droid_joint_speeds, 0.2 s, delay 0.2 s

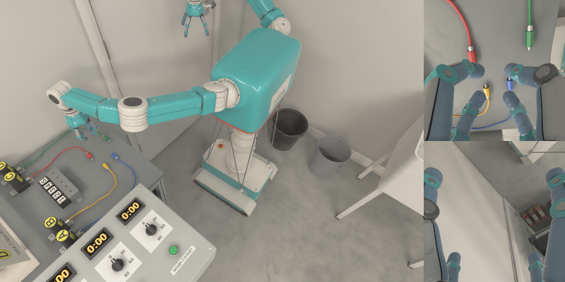R joints 120 42 -74 94 121 -96 -10, 392 -53 274, 0 0 -100, 0 100 0, 126, tips 0 -73 123, 72 0 123, 0 72 123, -72 0 123. L joints 86 89 -89 64 -74 91 -65, 443 627 113, -11 1 -99, 55 -83 -7, 34, tips 0 24 123, 23 0 123, 0 -23 123, -23 0 123. Torso joints 341. Base. Camera -316 882 982, 30 -49 -82, -82 -57 4

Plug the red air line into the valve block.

[0.00, 0.00, 0.00, 0.00, 0.00, 0.00, 0.00, 0.00, 0.000, 0.000, 0.000, 0.000, 0.000, 0.000, 0.000, 0.000, 0.000, 0.000, 0.000, 0.000, -0.30, -0.19, -0.01, -0.23, 0.08, -0.23, -0.06, 0.73, 0.000, 0.000, 0.000, 0.000, 0.000, 0.000, 0.000, 0.000, 0.000, 0.000, 0.000, 0.000, 0.000, 0.000, 0.000, 0.00]
